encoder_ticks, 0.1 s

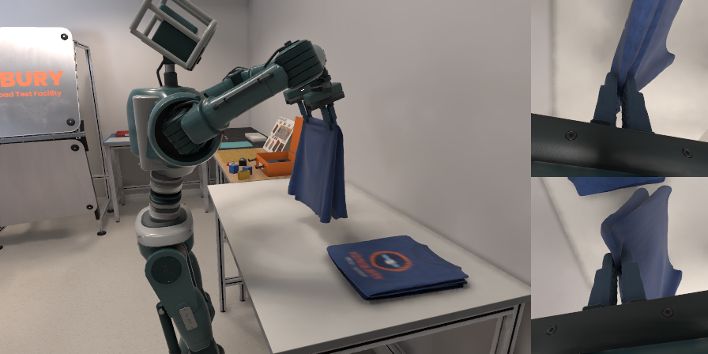R joints 123 30 -102 96 -79 84 154, 504 -110 434, 34 0 -94, -94 1 -34, 7. L joints 112 28 -88 93 -87 93 -25, 511 96 436, 34 0 -94, -94 0 -34, 7. Torso joints 501. Base. Camera 0 -1074 581, 27 92 -28, 96 -29 -1
3450,2393,890,3139,1151,3006,3801,7,3328,2371,1049,3108,1053,3107,1760,7,501,0,0,2048

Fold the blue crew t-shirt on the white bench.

3451,2393,890,3140,1152,3008,3803,4,3329,2373,1049,3111,1052,3109,1761,6,501,2,-28,2048
